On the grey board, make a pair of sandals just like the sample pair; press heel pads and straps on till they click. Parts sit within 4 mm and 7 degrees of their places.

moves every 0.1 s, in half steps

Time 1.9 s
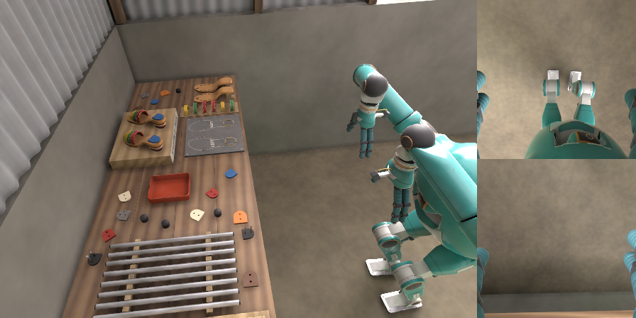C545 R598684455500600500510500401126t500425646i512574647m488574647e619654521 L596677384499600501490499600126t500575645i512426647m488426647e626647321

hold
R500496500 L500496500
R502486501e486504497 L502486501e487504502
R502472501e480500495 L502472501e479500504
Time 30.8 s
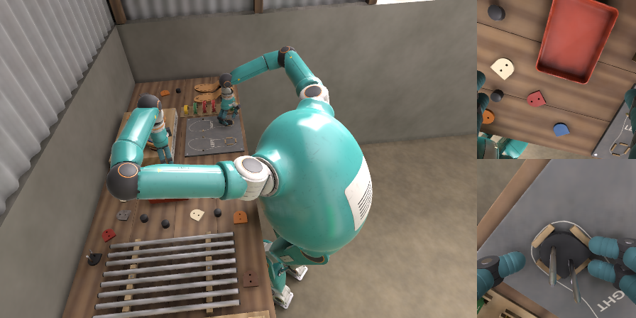C545 R472734560500600499437499422055t500464635i512536636m488536636e544651565 L418685443501600501466499594126t500575645i512426647m488426647e419630368

R499494502t500492511 L472514468500474500500t500488500i500512500m500512500
R500468500 L461520455500464500500t500489500i500511500m500511500
R501436498500498500500 L454522447500458500500t500491499i500511499m500511499
R510414499500492500500 L449524441500454500500t500493500i500511500m500511500
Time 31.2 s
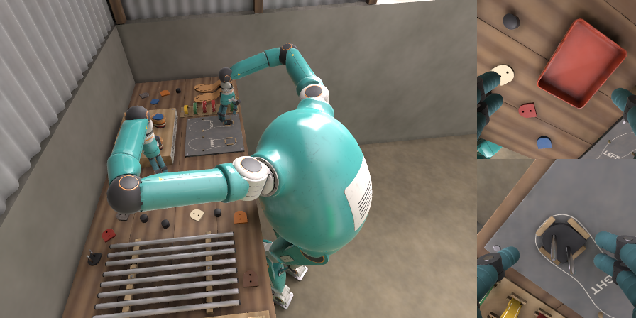C545 R472725560500600499438499421071t500456645i512544647m488544646e545648565 L409689433501600501441499581102t500561646i512442647m488442647e422632360

R529410498500480500500 L446526437498450499500t500494500i500511500m500511500
R570438498500454500500t500499500 L446526437497450501500t500494500i500512500m500512500
R608472497501428498500 L446526437499450502500t500493500i500511497m500511497
R626492498501416498500 L446526437499448502500t500492500i500505500m500505500
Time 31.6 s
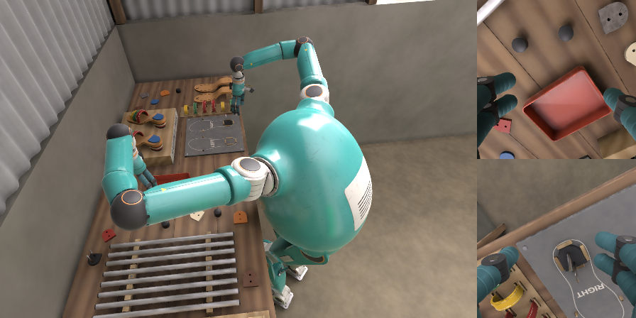C545 R490713559500600500474500403072t500455646i512544647m488544646e561642565 L397695419501600501415500552080t500553646i512456645m488456645e425635350

R627496496499414497500 L444524436500448500500t500492500i500504498m500504498
R620496495498416499500 L444526436500450500500t500491498
R610496496498422499500 L444526436497450501500t500499500i500505498m500505498
R589498498499438497500 L444526436497450501500t500489500i500512498m500512498
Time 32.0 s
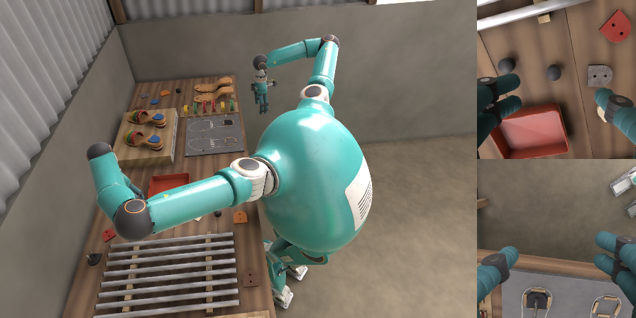C545 R515712559500600500533500406072t500455646i512544647m488544646e587638559 L385700405501600501401501516069t500546645i512460644m488460644e429637345

R561498498499458497500 L446526437499450502500t500498498i500499500m500499500
R531500499498478499500 L444528436499448502500
R509500500 L443526438500448500500
L443526438500450500500i500497500m500497500e498500503
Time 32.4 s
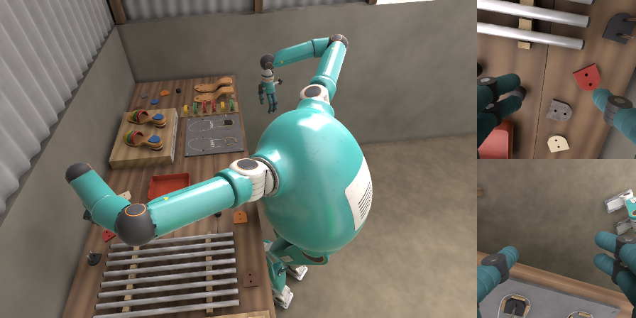C545 R521712559500600499547499411072t500455646i512544647m488544646e595637556 L373706391501600501403502477067t500543643i512459644m488459644e429639343

R500500500501500498500 L445526439497450501500
L449528441497452501500
R500500500500500500500 L452534443499456502500
L457534450499460502500
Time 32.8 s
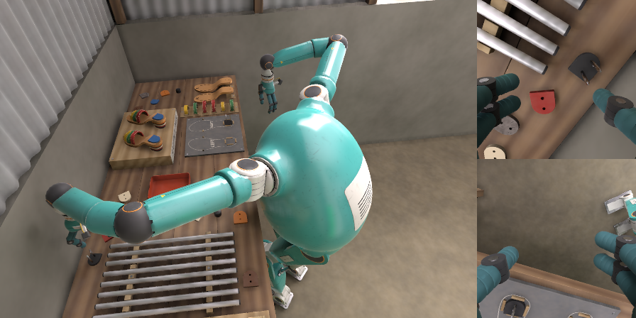C545 R521712559501600499547499412072t500455646i512544647m488544646e594637556 L361713378501600501417501445068t500543643i512458644m488458644e427640345

L464534459499468502500
L473530471499476502500
L482526478499484502500
L493516489500492500500
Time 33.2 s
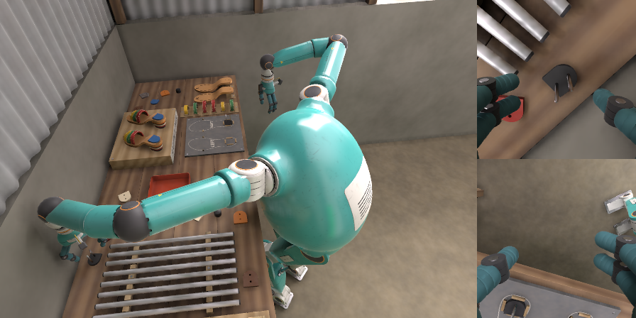C545 R521712559501600499547499412072t500455646i512544647m488544646e594637556 L356719372501600501427501432068t500543643i512458644m488458644e425643348

hold
hold
hold
L489526503500502500500t500497497i500504494m500504494
L480556507500504500500t500495493i500505493m500505493
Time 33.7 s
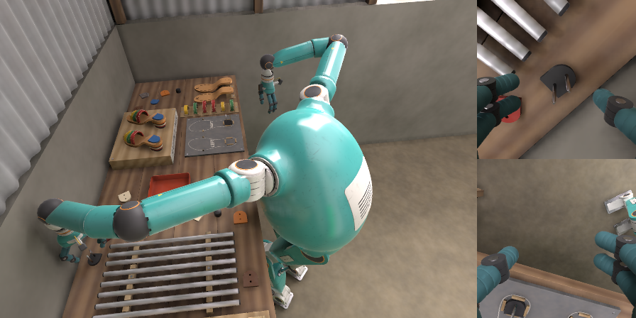C545 R521712559501600499547499412072t500455646i512544647m488544646e594637556 L355721372501600501427501432066t500543642i512459643m488459643e424645349

L482576508500504500500t500495493i500505493m500505493
L487578506i500504493m500504493
L492562502499502502500t500498496i500504493m500504493
L494544499i500504495m500504495
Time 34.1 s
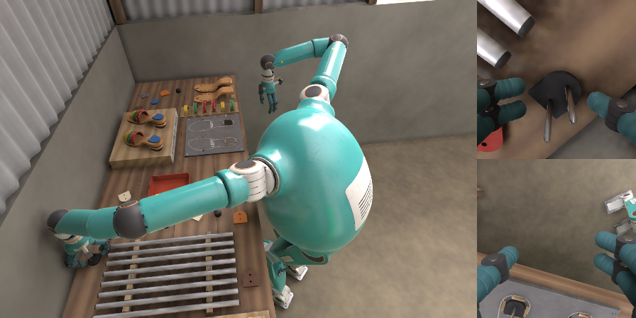C545 R521712559501600499547499412072t500455646i512544647m488544646e594637556 L353737374500600500426500433052t500536635i512466633m488466633e420651354

L494526499t500500497i500504497m500505497
L494514499t500499497i500505499m500505499
Lt500497497
Lt500496498i500505500m500505500
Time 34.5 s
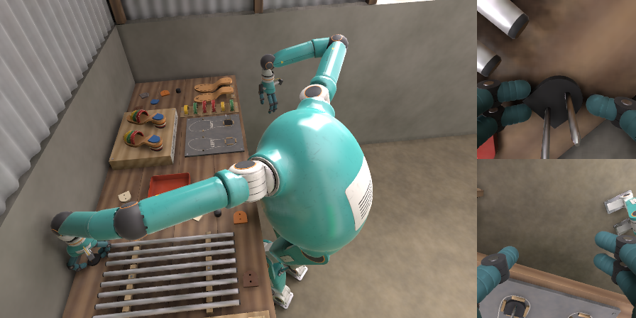C545 R521712559501600499547499412072t500455646i512544647m488544646e594637556 L353739373498600500426498432045t500534630i512471630m488471630e420652354

Lt500496499i500505500m500505500
Lt500497500i500505500m500505500
Lt500497500i500501500m500501500
Lt500494498i500502499m500502499
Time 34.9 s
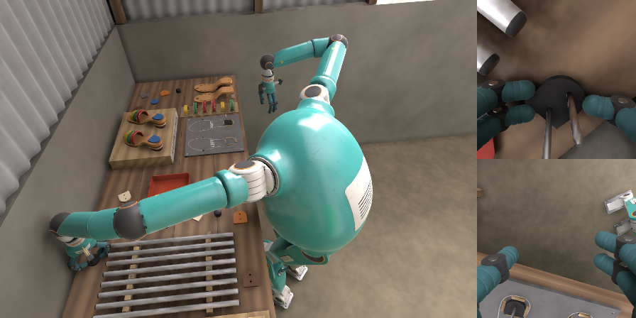C545 R521712559501600499547499412072t500455646i512544647m488544646e594637556 L353739373499600500426500433039t500530629i512474630m488474630e419653354

Lt500491497i500504498m500504498
L497500501t500491497i500505498m500505498
L499476502i500506498m500506498
L499442502
L498404503501502498500
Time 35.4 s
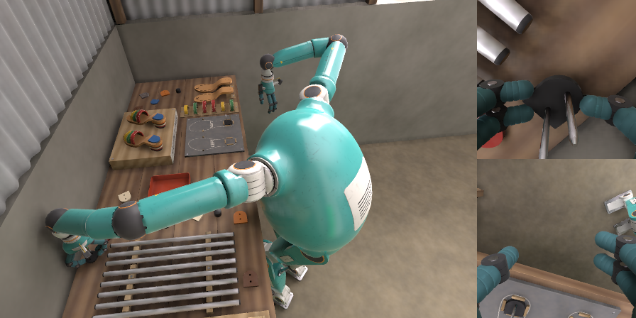C545 R521712559501600499547499412072t500455646i512544647m488544646e594637556 L353732374500600500426500433038t500528629i512473630m488473630e420650353

L506386510501510498500
L530402540501538498500
L558438572501566498500e522462478
L574470593500582500500
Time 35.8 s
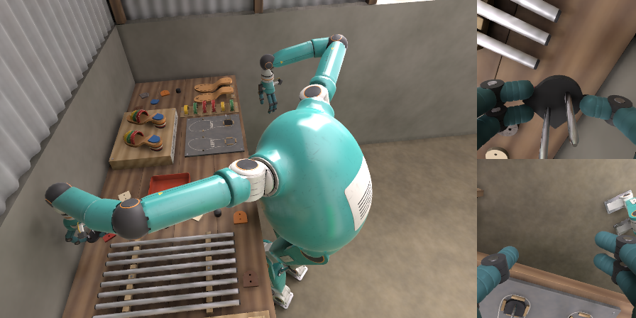C545 R521712559501600499547499412072t500455646i512544647m488544646e594637556 L361714385500600501407500463038t500529629i512473630m488473630e425642349

L580490598500588500500
L581498601501590498500
L581500601501592498500
L581500601501592498500
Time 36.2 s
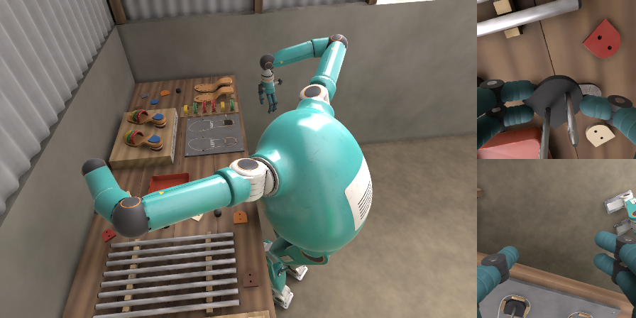C545 R521712559501600499547499412072t500455646i512544647m488544646e594637556 L379714407500600500405500531038t500529629i512473630m488473630e425640348

L581500601501590498500e483492534
L581500601501590498500
L581500601503590499500
L582500599501590498500
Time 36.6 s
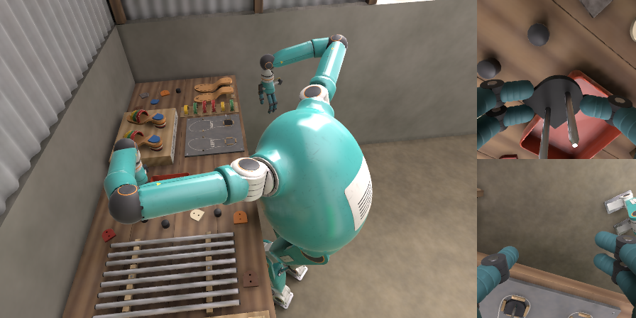C545 R521712559501600499547499412072t500455646i512544647m488544646e594637556 L397714429500600500446499584038t500529629i512473630m488473630e421639357

L582500599501590498500
L581500601501590498500e474500577
L579502600500590500500e477498588
L581500601502592501500
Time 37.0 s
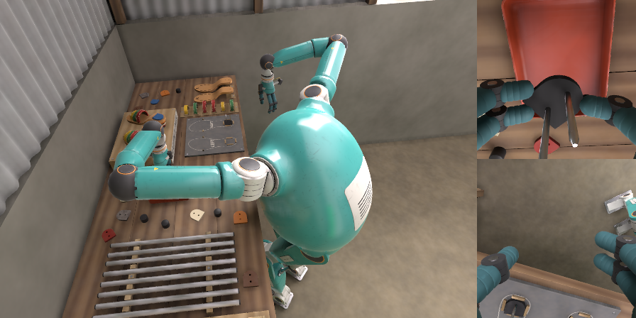C545 R521712559501600499547499412072t500455646i512544647m488544646e594637556 L415714451499600500513500599038t500529629i512473630m488473630e415640375

L582500599501590498500
L579500600501590498500
L579500600500590500500e503506612
L581500601502590501500e512506613
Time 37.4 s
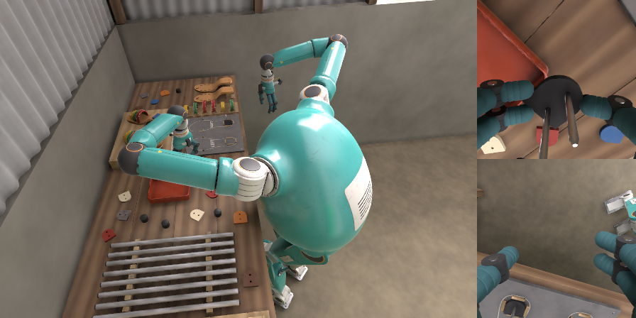C545 R521712559501600499547499412072t500455646i512544647m488544646e594637556 L432714473499600500573501568038t500529629i512473630m488473630e413642399

L581500601501590498500e521510613
L581500601501592498500e532510615
L579500600502592501500
L581500601502592501500
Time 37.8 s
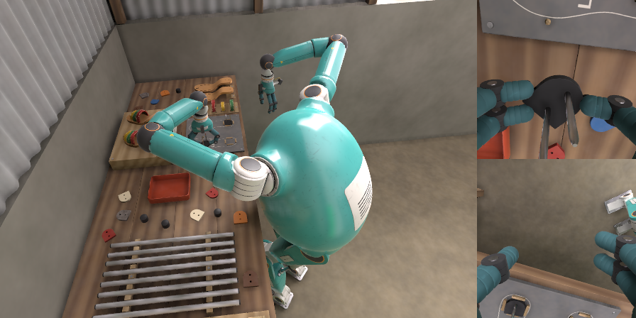C545 R521712559501600499547499412072t500455646i512544647m488544646e594637556 L450714495499600500600501506038t500529629i512473630m488473630e420644424

L582502599500590500500
L580506598500588500500
L572518592502584501500
L554548567502564501500
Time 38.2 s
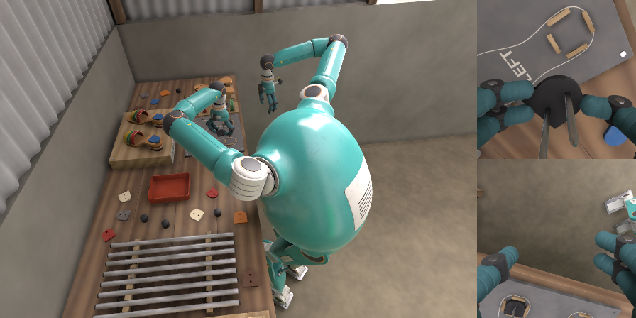C545 R521712559501600499547499412072t500455646i512544647m488544646e594637556 L467717516499600500583501445038t500529629i512473630m488473630e434649446

L534576542503538499500
L514578520503518499500
L502560504
L498532499
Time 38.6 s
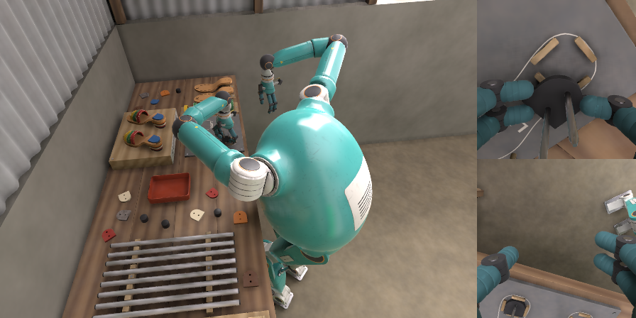C545 R521712559501600499547499412072t500455646i512544647m488544646e594637556 L470732519499600501576501435038t500529629i512473630m488473630e440659452

L498510499500500500500t500495498i500505498m500505498
Lt500495499
hold
L502502501
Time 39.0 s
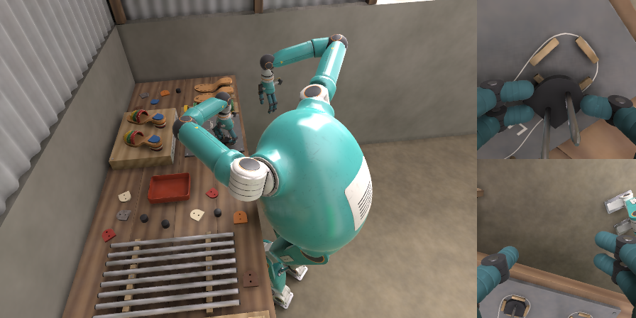C545 R521712559501600499547499412072t500455646i512544647m488544646e594637556 L470732519499600500576501435039t500529630i512473630m488473630e440659452

L512506511502502501500
L522512522502504504500
L521516519502502504500
L513516510
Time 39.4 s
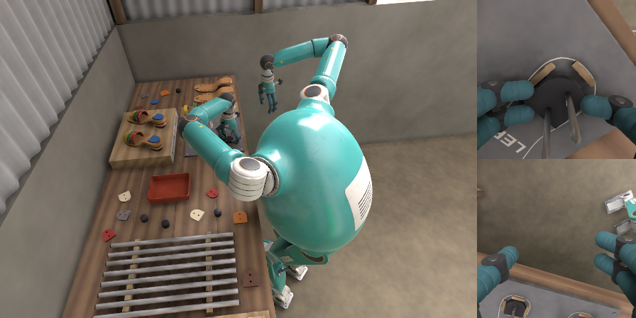C545 R521712559501600499547499412072t500455646i512544647m488544646e594637556 L474735523497600502575503434039t500529630i512473630m488473630e444661455

L503510502502500501500
L500504500
Lt500494498i500506498
Lt500493498m500506498
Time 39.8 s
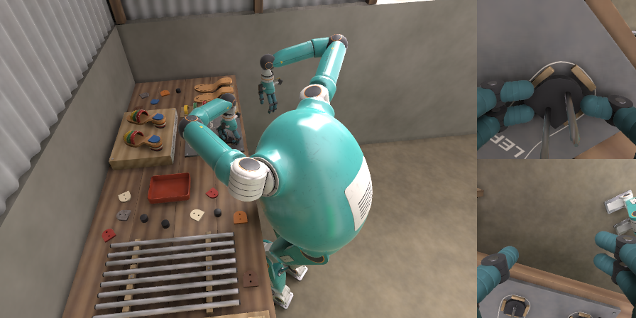C545 R521712559501600499547499412072t500455646i512544647m488544646e594637556 L474735523497600502575504434039t500529629i512473630m488473630e444661455

Lt500495498i500505498m500505498
Lt500498500i500502500m500502500
Lt500501500i500499500m500499500
L500500500t500502500i500498500m500498500
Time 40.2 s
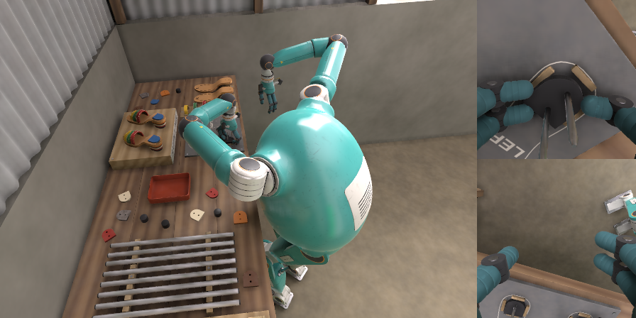C545 R521712559501600499547499412072t500455646i512544647m488544646e594637556 L474735523497600502575504434040t500530629i512472631m488472631e444661455

L500498500t500504501i500496500m500496500
L500494500t500505502i500496501m500496501
L501492498t500507505i500493505m500493505
L504494493498500496500t500504504
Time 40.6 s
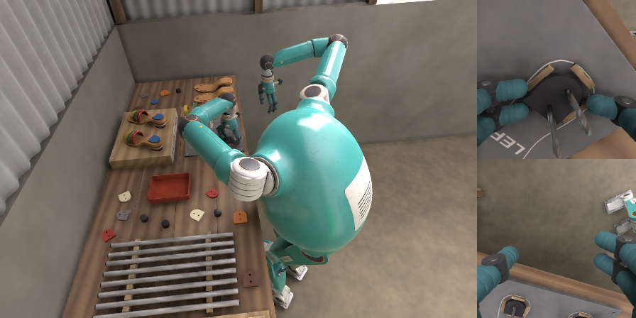C545 R521712559501600499547499412072t500455646i512544647m488544646e594637556 L474734523497600502575503434052t500536632i512466634m488466633e444661455

L505496487494500494500
L503498486
L502500488
L503502495
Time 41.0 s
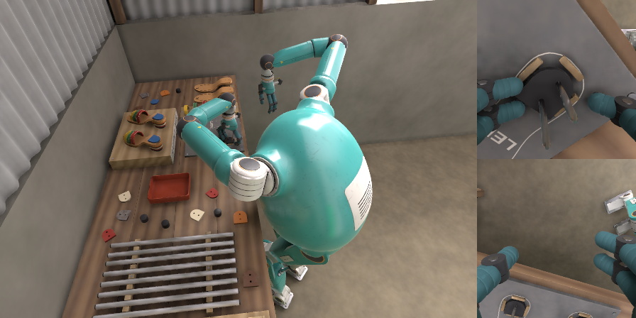C545 R521712559501600499547499412072t500455646i512544647m488544646e594637556 L475734520500600500575500434056t500536634i512463636m488464635e443661454

L506502501
L512502507i500502500
L515500511i500503500
L507498508
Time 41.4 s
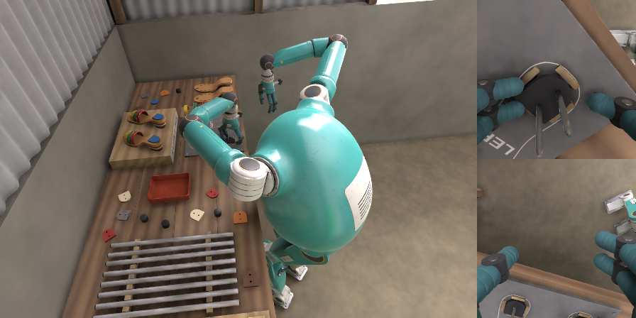C545 R521712559501600499547499412072t500455646i512544647m488544646e594637556 L477734522499600500575500434055t500536634i512464635m488464636e445661455

L498496503
L497496501
Li500499499m500501499
Li500499500m500501500
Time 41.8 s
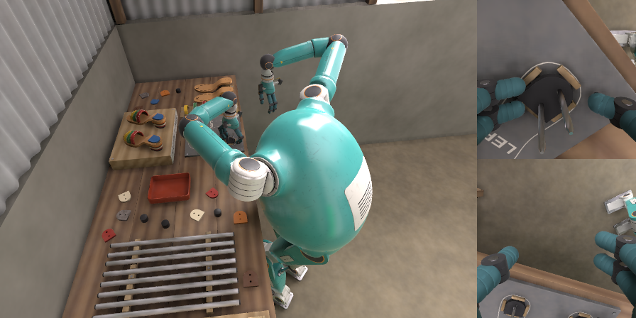C545 R521712559501600499547499412072t500455646i512544647m488544646e594637556 L476733522500600500575500434055t500536634i512465635m488464635e445661456

hold
L498500499
L493502492
L490504485
L493504492
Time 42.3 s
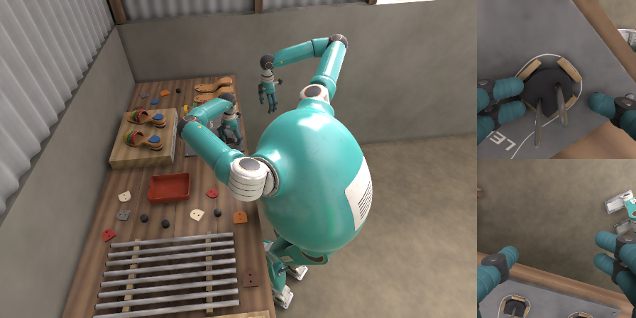C545 R521712559501600499547499412072t500455646i512544647m488544646e594637556 L475734520500600500575500434056t500537634i512463636m488465636e443661454

L502502501
L509502508
L513500510
L507498508i500501500
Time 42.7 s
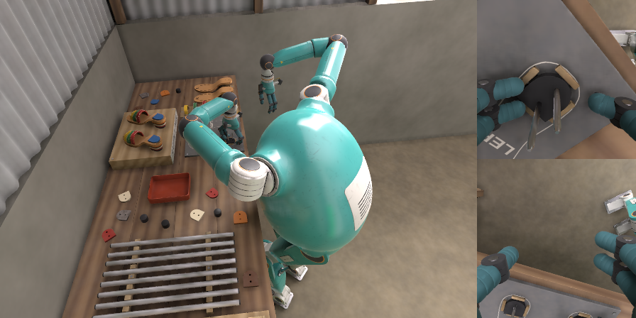C545 R521712559501600499547499412072t500455646i512544647m488544646e594637556 L477734521500600500575500434055t500537634i512464635m488464636e444661455

L498494503
hold
hold
hold
Lt500504507i500491511m500492511
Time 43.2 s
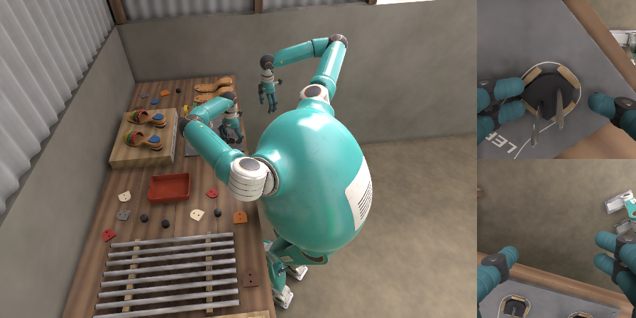C545 R521712559501600499547499412072t500455646i512544647m488544646e594637556 L476733522500600500575500434055t500537634i512464636m488464636e445661456

L500496500t500508511
L498468499
L496442500i500499503m500493505
L493416496500498500500m500498501e491446492
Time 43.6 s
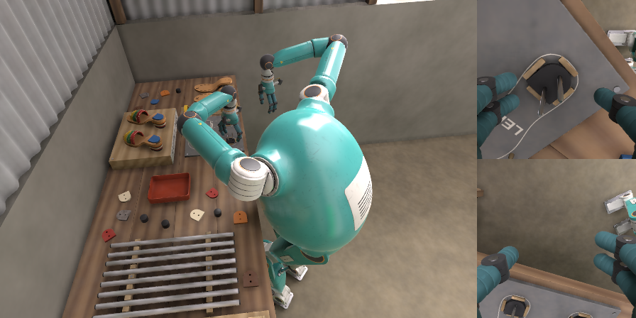C545 R521712559501600499547499412072t500455646i512544647m488544646e594637556 L476724522500600500575500434072t500545645i512455646m488456647e444657455

L486414480500494500500e480442482
L462440446500484500500
R496500495 L438474412498476499500
R480502475500498500500 L425496397499472497500
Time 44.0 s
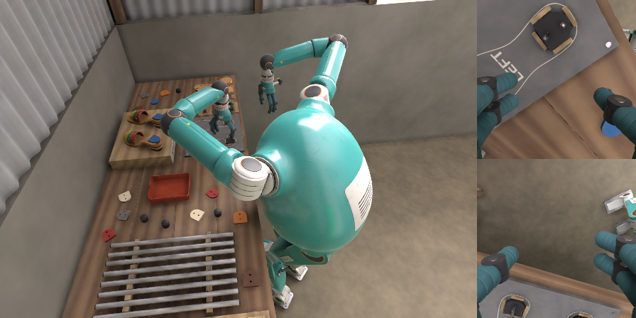C545 R520712558501600499547499412072t500455646i512544647m488544646e594637556 L466713508499600500583501444072t500545645i512456647m488456647e433647445

R464500450500496500500 L424500395498470499500
R449500427500494500500 L427502394498470499500
R439500410500492500500e417506529 L427500394498470499500
R432502401500492500500e401500529 L426500396498472499500e456486387
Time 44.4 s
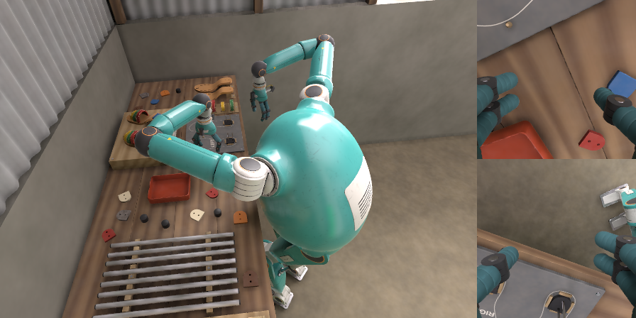C545 R509712541501600500551499414072t500455646i512544647m488544646e582639561 L450713485500600501593501464072t500545645i512456647m488456647e418646421

R433502400500492500500e389500522 L424500395497472501500
R436502399500492500500 L426500396497470501500
R436502399497492501500 L428500397498470499500
R434500398497492501500 L425498397500472500500
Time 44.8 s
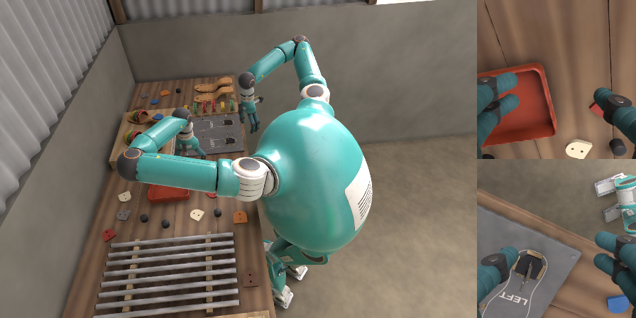C545 R494713518501600499556499417072t500455646i512544647m488544646e556639564 L433713462500600500599500486072t500545645i512456647m488456647e413644394

R437500397499492502500e368504480 L425498397500472500500e507488378
R438500398499492502500e372500466 L428500397498472499500
R439502396500492500500e372502455 L428498397497472501500
R442502396498492499500e381502446 L427500398497470501500
